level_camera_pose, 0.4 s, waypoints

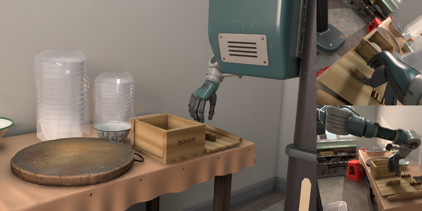R 186 346 1434, 0 100 -1, -68 -1 -73, 41, tips 15 18 125, 21 74 125, 4 74 125, -12 74 121, -27 77 109. Base. Camera 446, 0 21 98, 100 -2 0
R546587608500600499432499427041t500500500i500500500m500500500r500500500l500500500 B500500500

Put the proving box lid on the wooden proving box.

R547589609500600500432500427025t501517496i500493499m501494499r500499500l500498500
